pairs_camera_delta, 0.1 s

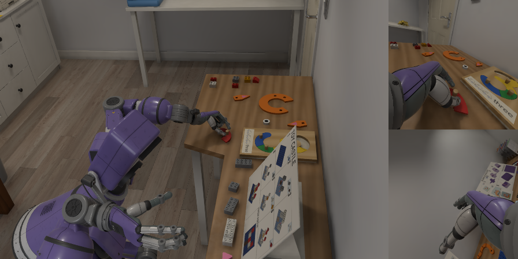R -45 179 818, 96 -24 17, 27 50 -82, 96, tips 15 -12 123, 21 106 124, 4 106 125, -13 107 122. L 136 3 1657, 70 70 12, -49 60 -63, 17, tips 15 -25 125, 15 -70 125, 6 -43 74, -10 -40 66. Base. Camera 1048, -8 -79 -60

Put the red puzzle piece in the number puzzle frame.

R: position x=+0 y=+0 z=+0 | L: position x=+3 y=+2 z=+1 rotation rx=+0.0 ry=+0.0 rz=-0.1 grip=-3 thumb thumb_x=+0 thumb_y=-2 thumb_z=+0 index index_x=-1 index_y=+3 index_z=+0 middle middle_x=+0 middle_y=+0 middle_z=+0 ring ring_x=+0 ring_y=+0 ring_z=+0 | base forward=+0 left=+0 turn_left=+0.0
